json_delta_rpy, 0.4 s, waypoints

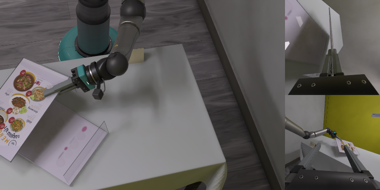R 368 -115 271, 27 96 -7, 96 -27 6, 80. L 607 267 131, 70 -60 -39, 22 -34 92, 4. Camera 1038 741 1196, -48 -19 -86, -52 85 10

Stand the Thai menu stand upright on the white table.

{"right": {"position": {"x": -0.2, "y": 0.0, "z": 0.1}}, "left": {"position": {"x": -0.1, "y": 0.1, "z": 18.7}, "rotation": {"roll": -1.1, "pitch": -1.2, "yaw": 0.0}, "grip": 0.00}}
